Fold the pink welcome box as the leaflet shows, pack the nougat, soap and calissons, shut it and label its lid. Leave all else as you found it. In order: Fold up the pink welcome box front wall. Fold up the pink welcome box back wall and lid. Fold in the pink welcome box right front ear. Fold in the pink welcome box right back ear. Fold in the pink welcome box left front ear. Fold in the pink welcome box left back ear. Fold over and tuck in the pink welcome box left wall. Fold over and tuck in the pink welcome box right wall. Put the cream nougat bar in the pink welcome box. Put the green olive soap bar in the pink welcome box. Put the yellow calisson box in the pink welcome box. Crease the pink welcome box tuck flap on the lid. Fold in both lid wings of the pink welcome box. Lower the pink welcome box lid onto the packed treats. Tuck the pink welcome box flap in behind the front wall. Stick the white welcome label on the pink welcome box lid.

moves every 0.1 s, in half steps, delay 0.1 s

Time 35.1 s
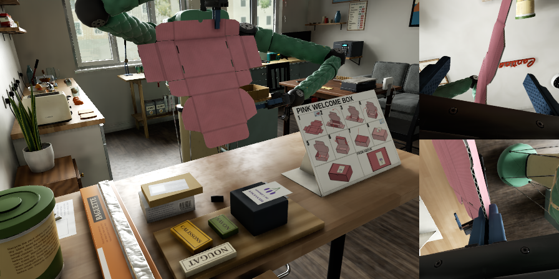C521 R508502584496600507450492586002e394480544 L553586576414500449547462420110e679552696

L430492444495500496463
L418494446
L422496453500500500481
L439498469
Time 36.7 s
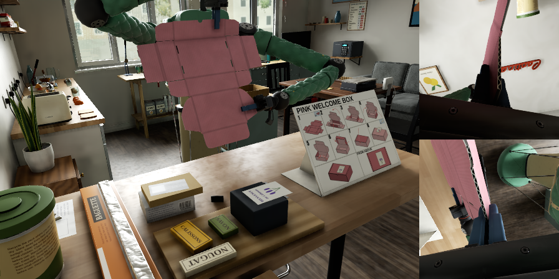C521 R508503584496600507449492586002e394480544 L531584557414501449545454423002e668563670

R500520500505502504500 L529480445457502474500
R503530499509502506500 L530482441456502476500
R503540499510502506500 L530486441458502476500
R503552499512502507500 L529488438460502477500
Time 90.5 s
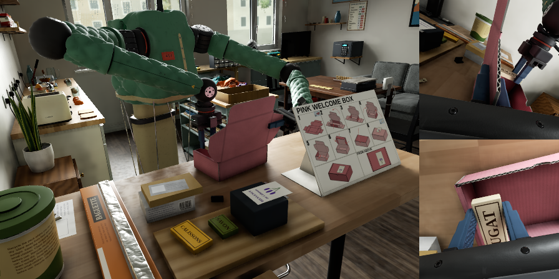C521 R496612517499600500580501560039e389504477 L551589514420500441442476578002e608566671

R499570502e534544496
R498558499e525536497
R499536502e520524497 Le493502484
R499522504
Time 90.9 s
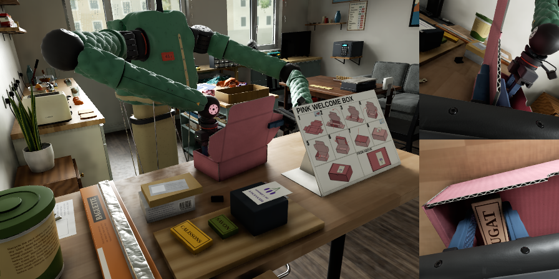C521 R496626517500600500580500560039e393509477 L551589514420500440442476578002e609566671

R501506503
R497506503
R499496502
R499490502500502500507
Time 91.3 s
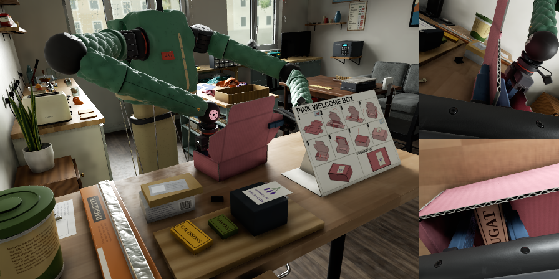C521 R496630517500600500580500560039e394512477 L551589514420500440442476578002e608566671

R499472502
R499448502
R496414499e486460503
R488392493e472448506
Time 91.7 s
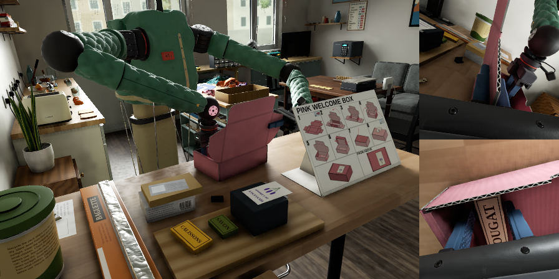C521 R496624517500600500581500559046e391509477 L551589514420500440442476578002e608565671

R468392472e442452509
R446414446e415470513
R431446414e401490516
R423472391e408504519
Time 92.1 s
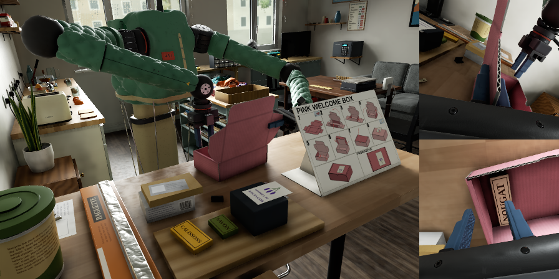C521 R490603510500600500581500559046e376499479 L551589514420500440442476578002e608566671

R430488375e422508518
R444492372e447512513
R464494369e476512506
R482494363497502501500e505504498
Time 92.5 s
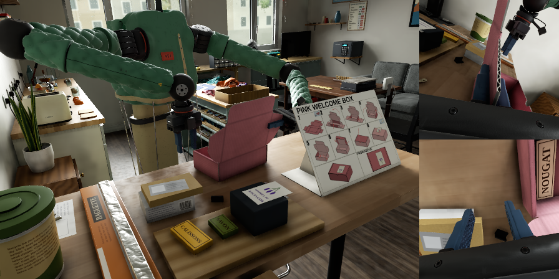C521 R475599483500600501581499559046e356500483 L550589514420500440442476578002e608566671

R506496369497504501500e539498488
R531494370497504501500e574500478
R558494377498506499500e602500472
R577498384498508499509
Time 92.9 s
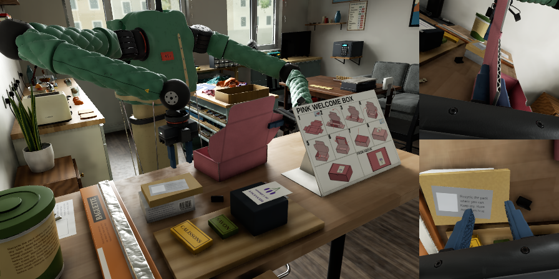C521 R476598453500600500582500558046e359500482 L551589514420500440442476578002e608566671

R589502387498508499500
R584514398497508501512e641528477
R567530419e627532484
R552542441498502499500e610538490
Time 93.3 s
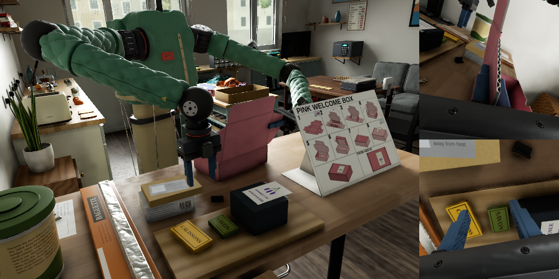C521 R492600428500600501585500552059e382502478 L551589514420500440442476578002e608566671

R529540471498502499500
R515530489
R504514500
R502504505
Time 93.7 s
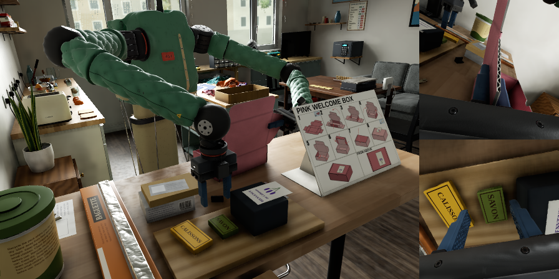C521 R500609419500600500586500551059e395507477 L551589514420500440442476578002e608566671

hold
hold
hold
hold
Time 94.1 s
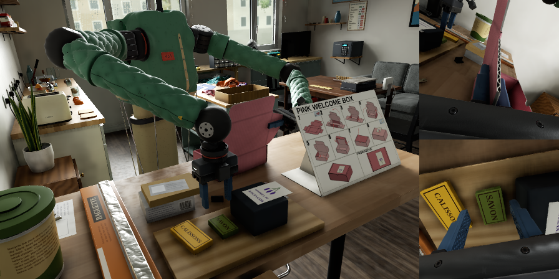C521 R501610419500600500586500551059e395508477 L551589514420500440442476578002e608566672

hold
R499498502
hold
R501496503
hold
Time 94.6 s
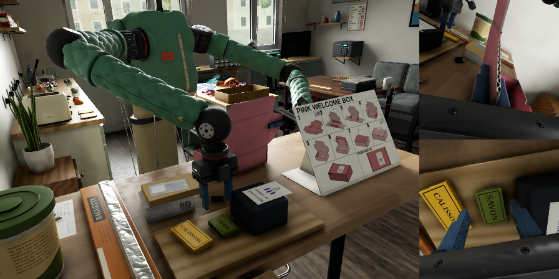C521 R501610419500600500586500551059e395508477 L551589514420500440442476578002e608566671

hold
R499514502
R500536500
R500552500
R500556500e543542500
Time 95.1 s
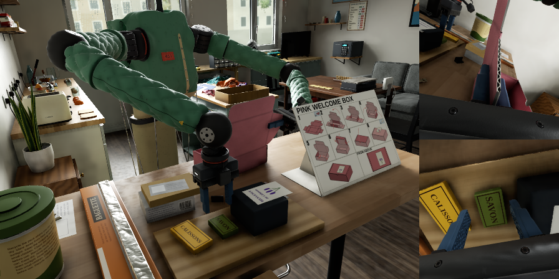C521 R501614419500600500586500551059e397510477 L551589514420500440442476578002e608566671

R502546501e542534502
R501530503
R500514504
hold
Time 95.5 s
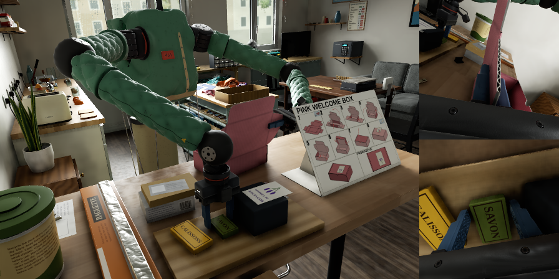C521 R501625418500600500586500551059e400515477 L551589514420500440442476578002e608565671

R499494504
hold
hold
R501496503500500500488
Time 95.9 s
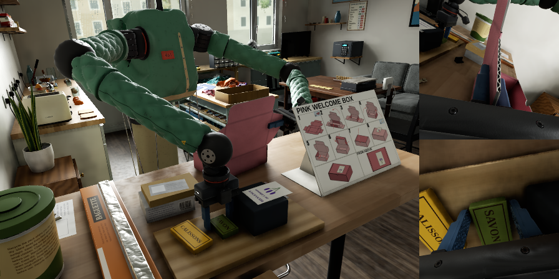C521 R501626418500600500586500551059e400516477 L551589514420500440442476578002e608565671

hold
hold
hold
R499494504
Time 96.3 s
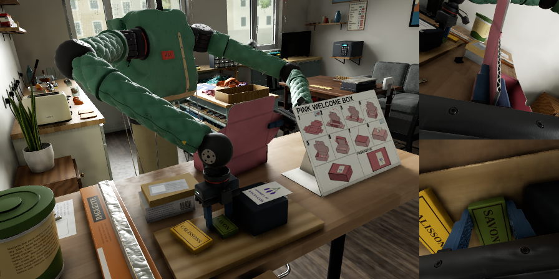C521 R501626418500600500586500551049e400516477 L551589514420500440442476578002e608565671

R499488504
R499476502
R499450502
R500428504
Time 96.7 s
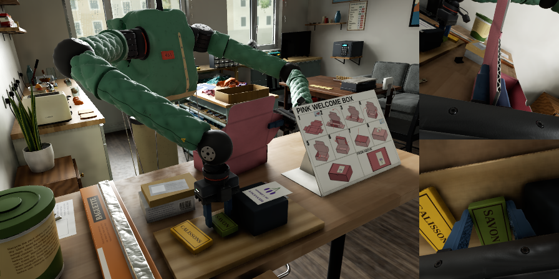C521 R501623418500600500586500551049e399515477 L551589514420500440442476578002e608565671

R500422504e510474502
R499432504
R501458503
R499484502
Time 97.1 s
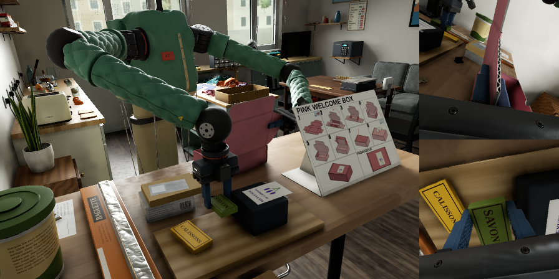C521 R501609418500600500586500551049e396508477 L551589514420500440442476578002e608565672

hold
hold
R496482511
R487466523
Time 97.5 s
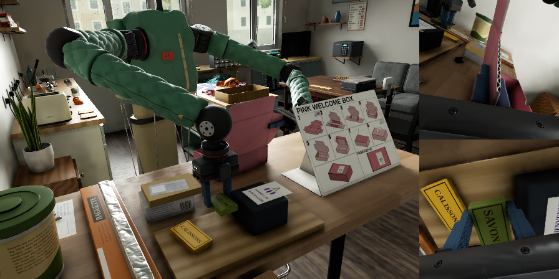C521 R501608419500600500586500551049e395507477 L551589514420500440442476578002e608565671

R469456546498498499500
R449456572500496500500e444480505
R432466593500494500500e427478509
R422480607500494500500e419488513
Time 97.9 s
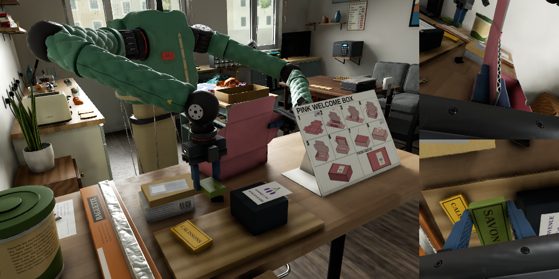C521 R492600429500600499585500553049e383502478 L551589514420500440442476578002e608565671

R419488614502494501500e416500516
R423494616502492501500e422504518
R437498619502492501500e435504517
R454498626502494501500e454506514
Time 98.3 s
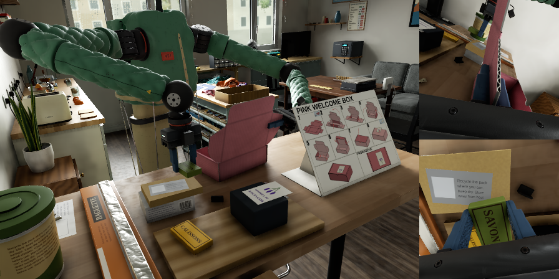C521 R474599456501600499581500558049e357500483 L551589514420500440442476578002e608566671

R478500636e483502506
R499500636501498503500
R525500631
R545502617
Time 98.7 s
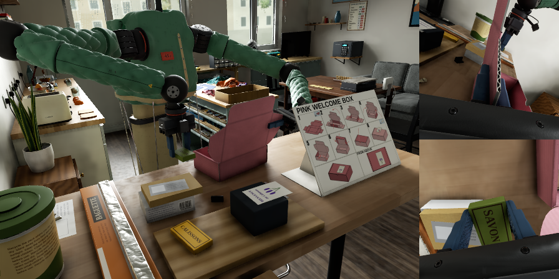C521 R472599481500600499580501559049e352500485 L551589514420500440442476578002e608566671

R573502603e602490472
R594502594e627486469
R605502588e644490474
R607502586e644496480
